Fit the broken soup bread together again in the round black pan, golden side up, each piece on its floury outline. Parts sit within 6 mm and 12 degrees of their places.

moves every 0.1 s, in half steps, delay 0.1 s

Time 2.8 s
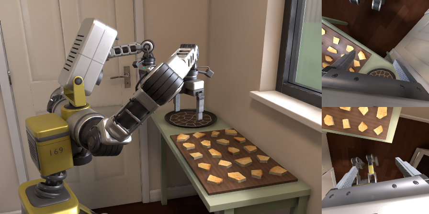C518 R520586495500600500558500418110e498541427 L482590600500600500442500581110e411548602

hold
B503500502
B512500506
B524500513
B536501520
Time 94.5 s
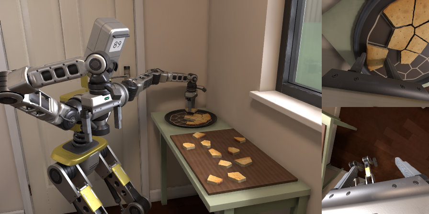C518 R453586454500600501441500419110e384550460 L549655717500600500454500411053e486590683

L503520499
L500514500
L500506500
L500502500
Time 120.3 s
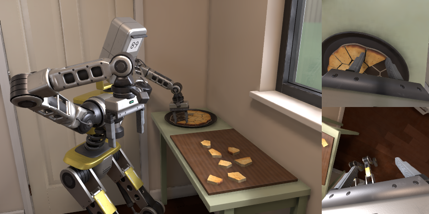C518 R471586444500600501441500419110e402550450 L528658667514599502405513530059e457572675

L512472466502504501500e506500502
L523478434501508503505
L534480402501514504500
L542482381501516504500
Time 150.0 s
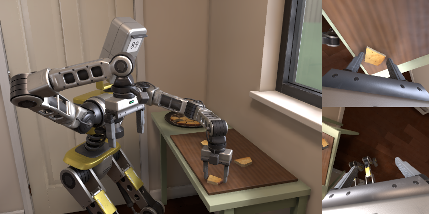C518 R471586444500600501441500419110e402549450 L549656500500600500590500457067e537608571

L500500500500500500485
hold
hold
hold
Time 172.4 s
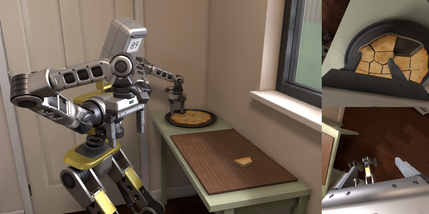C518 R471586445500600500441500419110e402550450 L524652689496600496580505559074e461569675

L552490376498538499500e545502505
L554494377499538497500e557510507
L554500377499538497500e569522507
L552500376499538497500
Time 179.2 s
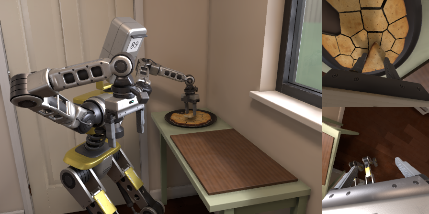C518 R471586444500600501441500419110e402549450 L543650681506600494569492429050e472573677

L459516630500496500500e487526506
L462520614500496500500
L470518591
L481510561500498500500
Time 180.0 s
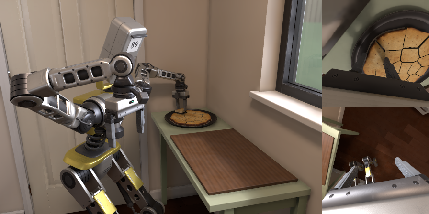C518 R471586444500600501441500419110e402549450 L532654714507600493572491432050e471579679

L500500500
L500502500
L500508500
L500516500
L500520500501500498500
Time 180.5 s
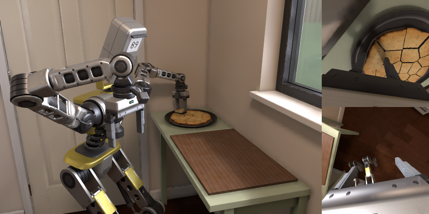C518 R471586444500600501441500419110e402549450 L532655714506600494573491432050e471580679

L500518500
L500512500
L502506501
L500504500
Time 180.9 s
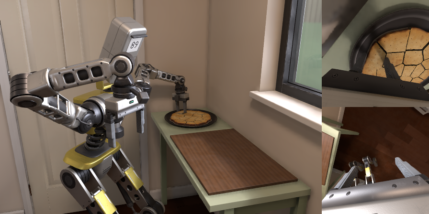C518 R471586444500600501441500419110e402549450 L532658714507600494572490432050e471581679

L500502500500500500504
hold
hold
hold
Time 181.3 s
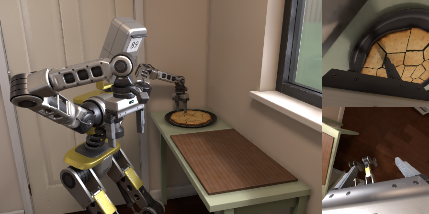C518 R471586444500600501441500419110e402549450 L532659714507600494572490432054e471581679

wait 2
L501486498
L501472492
L504472465501500503500
L508478435501498503540e477478494
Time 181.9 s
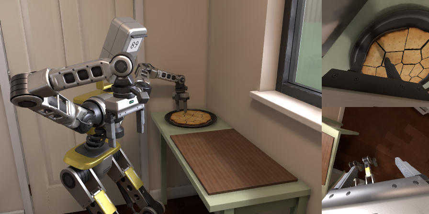C518 R471586445500600500441500419110e402549450 L532656713507600494572490432054e471579679

L516480400501500503540
L519470379502500501540
L519420367501500503518
L520376365501500503500e486446480
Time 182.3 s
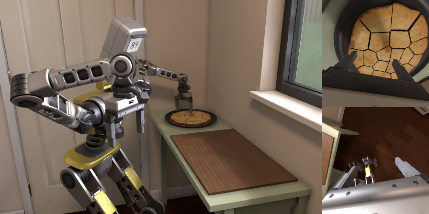C518 R471586445500600500441500419110e402549450 L535651694506600495573493432102e466573677

L518404364503500503500e503462486
L520464365502500505500e525482496
L522498366
L520502365499500502500
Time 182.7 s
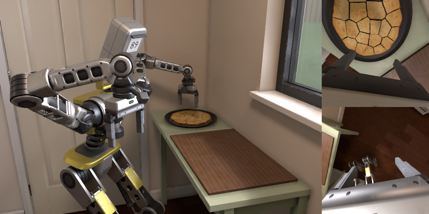C518 R471586444500600500441500419110e402549450 L539633665503600498573496432110e467564674

L520500365501500503500
L520500369
L517502385501500503500
L513500407e579540498
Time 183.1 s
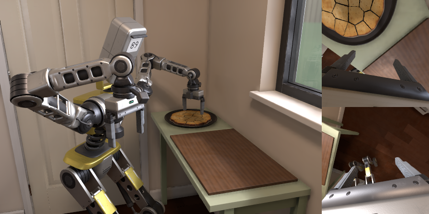C518 R471586444500600500441500419110e402549450 L543633637502600500573499431110e482565674

L509500438499498502500
L506500464
L503500484
L502500494
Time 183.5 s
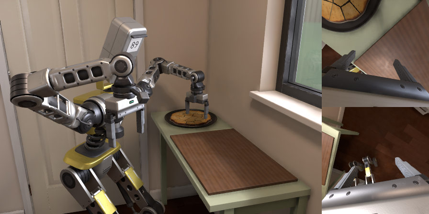C518 R471586444500600500441500419110e402549450 L545633623500600501573500432110e495572673

hold
hold
hold
hold
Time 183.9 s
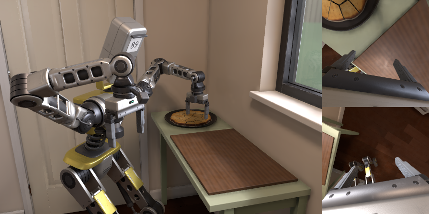C518 R471586444500600501441500419110e402549450 L546633622500600500573500432110e495572673

hold
hold
hold
hold
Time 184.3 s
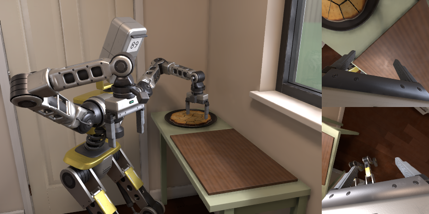C518 R471586444500600501441500419110e402549450 L546633622500600500573500432110e495572673

done
